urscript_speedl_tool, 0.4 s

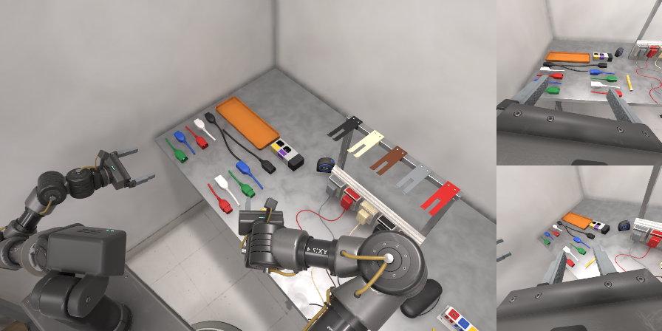R -29 829 475, -3 45 89, 100 9 -1, 50. L -432 923 700, 70 38 61, 58 19 -79, 110. Camera 1191, -6 81 59, 100 7 0

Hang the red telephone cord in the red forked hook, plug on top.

speedl(in_tool([-0.078, 0.175, 0.117, -0.60, -0.13, 0.32]), a=5) # right
rq_move(138) # right
speedl(in_tool([0.000, 0.000, 0.000, 0.00, 0.00, 0.00]), a=5) # left
rq_move(0) # left
